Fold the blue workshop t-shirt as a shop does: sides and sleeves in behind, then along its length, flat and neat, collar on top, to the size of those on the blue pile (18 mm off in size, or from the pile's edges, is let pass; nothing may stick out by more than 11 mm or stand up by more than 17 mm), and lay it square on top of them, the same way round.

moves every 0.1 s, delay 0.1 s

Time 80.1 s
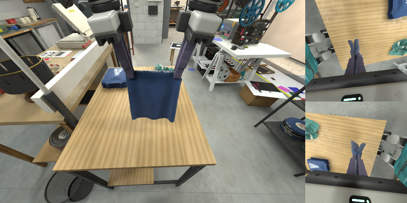C545 R522552329486599509499509400006e594504284 L483552329515599509500491600006e414491279 E500545

B495500458
B495500453
B495501447
B494501442
R501500500 B493500438
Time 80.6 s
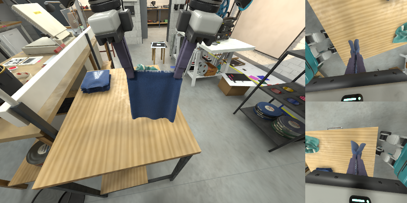C545 R522552329486599509499509400006e595505282 L483552329515599509500491600006e415491280 E500545

B493500434
L501500500 B493500430
L501500500500501500500 B492501427
R500500500500501500500 B492501425
B491501422
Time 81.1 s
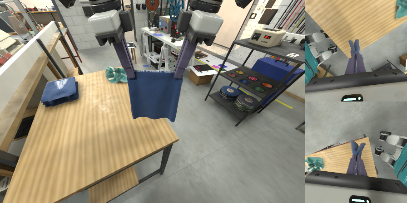C545 R522552329486599509500509400005e596505282 L483552329514599509501491600006e416491280 E500545

B491500420
B491500419
B492501418
B491501417
B491501417
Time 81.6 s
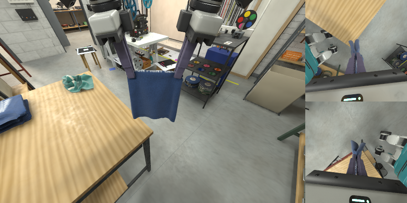C545 R522552329486599509499509400005e596505281 L484552329514599509501491600006e416491281 E500545

B491501418
B492501420
B492500422
B492500423
B492500425
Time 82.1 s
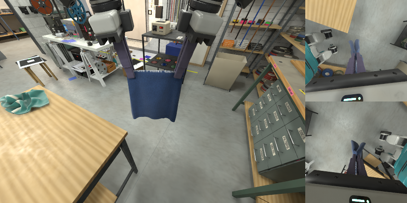C545 R522552329486599509499509400005e596505282 L484552329514599509501491600006e416491280 E500545

B492501429
B493501433
B493500436
B494500440
L500500500 B494500445
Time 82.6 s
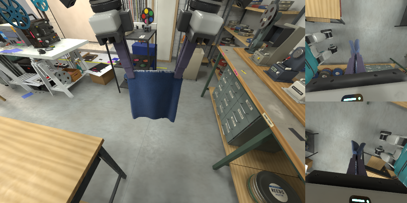C545 R522552329486599509499509400005e595505283 L484552330514599509501491600006e416491280 E500545

B494500451
B495500456
R499500499 B496501461
R499500500 L499500500 B497501467
B497500473
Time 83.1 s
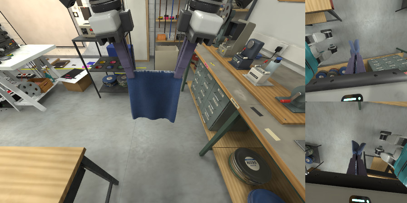C545 R522552329486599509499509400005e594505284 L483552330514599509501491600006e414491279 E500545

B498500479
B498500485
R499500501 L499500500 B499500492
B501500497
B508500500
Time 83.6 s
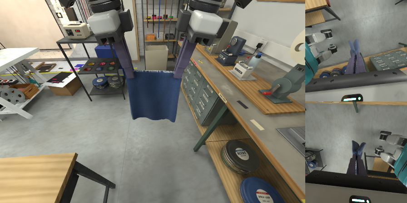C545 R522552329486599509499509400005e593505285 L483552329514599509501491600006e413491278 E500545

B519500500
R500501502499500500500 B531500500
B540500500
R500501501 B548500500
B555500500
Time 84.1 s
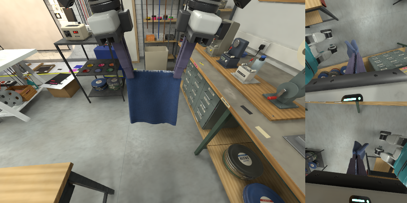C545 R522552329486599508499508400005e593505288 L483552329515599509501491600006e413491281 E500545

B560500500
B563500500
B565500500
B564500500
B561500500
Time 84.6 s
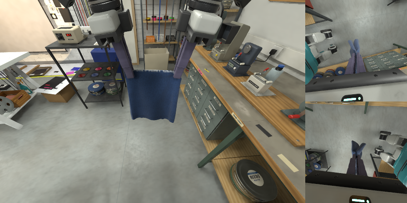C545 R522552329486599508499508400005e593505289 L483552329515599509501491600006e413491282 E500545

B557500500
B551500500
B543500501
B533500501
B523500500
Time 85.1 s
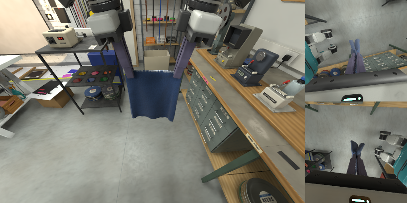C545 R522552329486599508499508400005e593505286 L483552329515599509501491600006e413491279 E500545

B513500499
B505500501
B503500506
B507500512
B512500518
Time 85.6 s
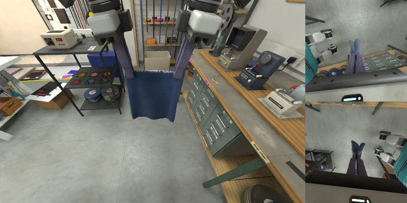C545 R522552329486599509499509400005e593505287 L483552330514599509501491600006e413491279 E500545

B517500524
L499500501500500500500 B522501531
R499500500 L499500500 B526501537
B529501543
R499500501500500500500 B532501548
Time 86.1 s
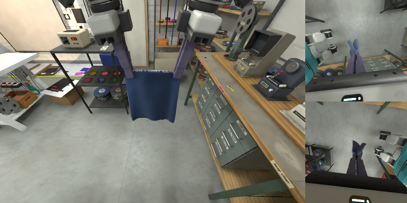C545 R521552329486599509499508400005e592505289 L483552329514599509500491600006e412491278 E500545

B536502553
L499500500 B539502557
B542502562
B545503567
B548503570
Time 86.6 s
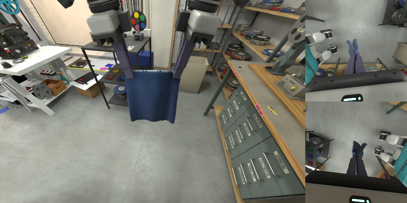C545 R521552329486599509499508400005e590505291 L483552329514599509501491600006e411491278 E500545

L499500501500499500500 B550503573
R499500500500499500500 B551504576
R499500500 B552504578
B554504580
B555504582
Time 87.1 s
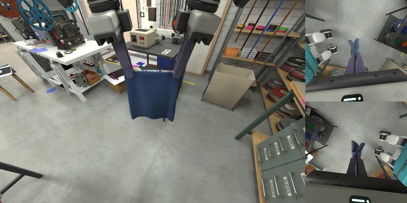C545 R521552329486599508500508400005e590505292 L483552330514599509500491600006e411491278 E500545

L499500500 B555504582
B555504582
B556504582
B555504581
L500500500 B554504580
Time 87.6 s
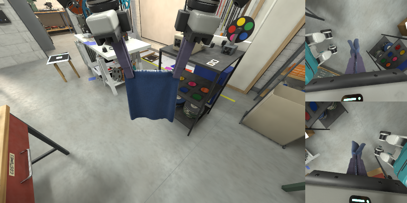C545 R521552329486599508500508400005e590505291 L482552329514599509500491600006e411491278 E500545

B553504579
B551504576
B549504573
B547503570
B545503567
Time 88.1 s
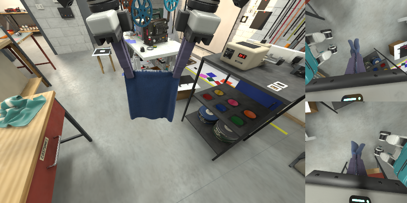C545 R521552329486599508500508400005e590505290 L483552329514599509500491600006e411491278 E500545

B542502562
B539502558
B536502553
B533501548
R501500499 B529501543
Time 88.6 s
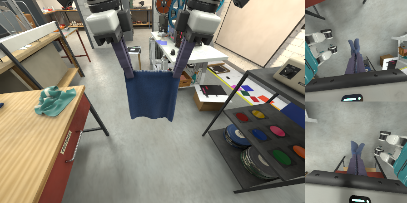C545 R521552329486599508500508400005e591505289 L483552329515599509500491600006e412491278 E500545

L501500500 B525501537
B521501531
B516500525
L501499499 B512500518
R501499499 B508500512
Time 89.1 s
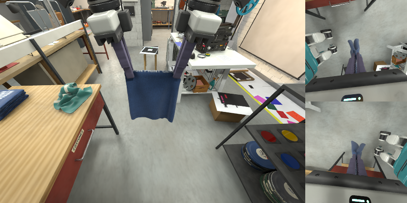C545 R521552329486599508500508400005e593505286 L483552329515599509500491600006e413491278 E500545

B504500506
L500500500 B503500501
B506500499
B512500500
R500501502500500500500 B518500500
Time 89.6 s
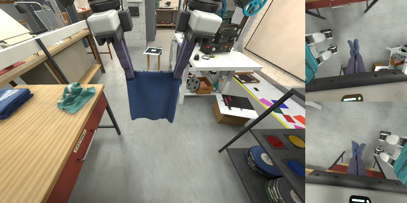C545 R521552329486599509500509400005e593505287 L483552330514599509500491600006e413491279 E500545

B523500500
B528500500
B534500500
B539500499
B543500499
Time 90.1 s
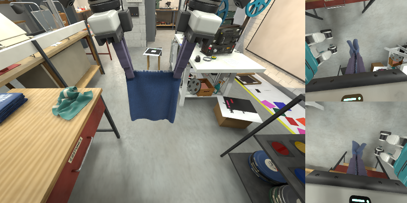C545 R522552330486599509499509400005e593505288 L483552330514599509500491600006e413491281 E500545

B547500500
B551500500
R500500500 B555500499
B558500499
B562500499
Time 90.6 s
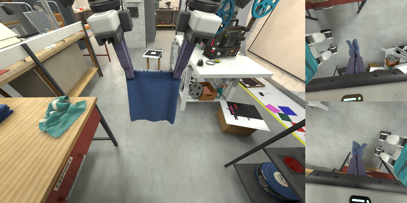C545 R522552329486599509499509400005e593505289 L483552329514599509500491600006e413491281 E500545

B564500499
B567500499
B569500499
B570500499
B571500499
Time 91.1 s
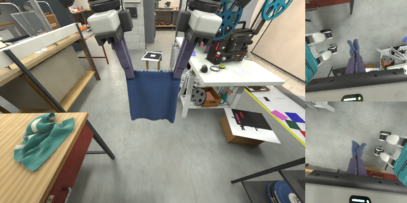C545 R522552329486599509499509400005e593505289 L483552329514599509500491600006e413491282 E500545

B571500499
B572500499
B572500499
B571500499
B570500499
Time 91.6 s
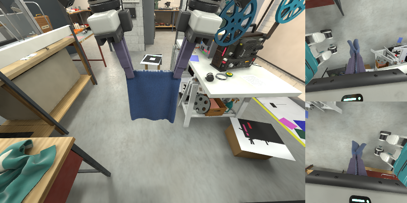C545 R522552329486599509499509400005e593505289 L483552329514599509500491600006e413491282 E500545

B568500499
B566500500
B564500500
B562499499
B558499499
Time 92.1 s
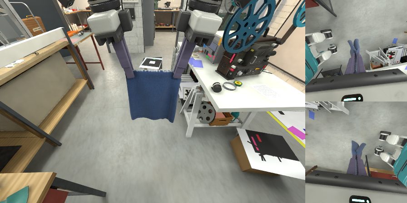C545 R522552329486599509499509400005e593505289 L483552329514599509500491600006e414491281 E500545

B555500499
B551500499
B547500499
B542500500
B537500500
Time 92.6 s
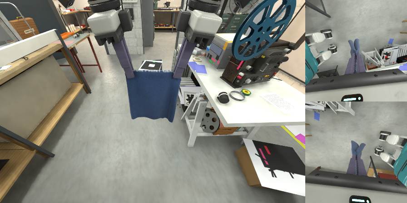C545 R522552329486599508499508400005e593505287 L483552329514599509500491600006e413491280 E500545

B533500500
B528500499
B522500499
B517500500
B512500500
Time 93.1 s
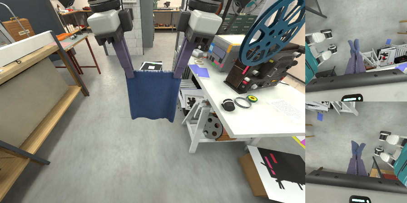C545 R522552329486599508499508400005e593505286 L483552329514599509500491600006e413491279 E500545

B506500500
B503500503
B507500510
B515501521
B524501533
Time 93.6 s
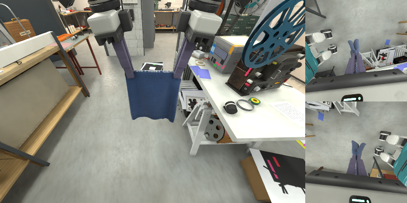C545 R521552329486599509499509400005e592505288 L483552330514599509500490600006e412491279 E500545

B532501543
R499501501 B538501552
R499500501 L499500500 B543502560
B548503566
B551504571
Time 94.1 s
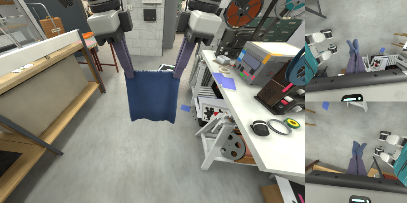C545 R521552330486599509499509400005e591505291 L483552329514599509500491600006e411491279 E500545

B553504575
R499500500 L499500500 B554504576
B554504575
B552504573
B549503570
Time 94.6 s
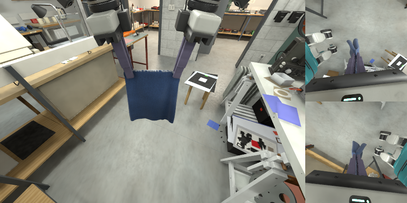C545 R521552329486599508499508400005e590505291 L483552329514599509500491600006e411491278 E500545

B546503565
B541502558
B535501549
B528501540
R501499498 L501499499 B521501530
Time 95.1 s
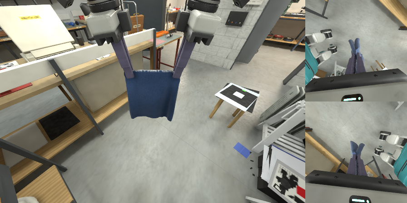C545 R521552329486599508499508400005e592504288 L483552329515599509500491600006e412491278 E500545

B514500519
R501499499 L501499499 B506500508
R502499499 L502499499
hold
hold
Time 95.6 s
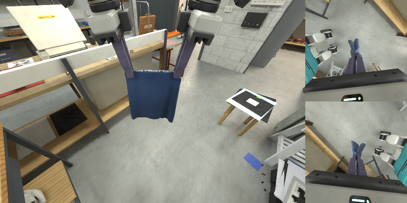C545 R522552329486599509499509400005e593505285 L483552330514599509500491600006e413491278 E500545

hold
hold
hold
hold
hold
